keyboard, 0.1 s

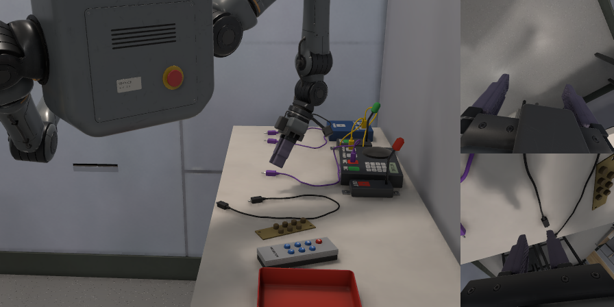R 120 541 1394, -44 85 -28, 14 -25 -96, 33. L -482 516 1584, 0 100 0, 81 0 59, 94. Base. Camera 1416, 0 35 94, 100 1 0

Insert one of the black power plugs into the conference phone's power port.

R> a9 f4 s10 i1 q1 j4
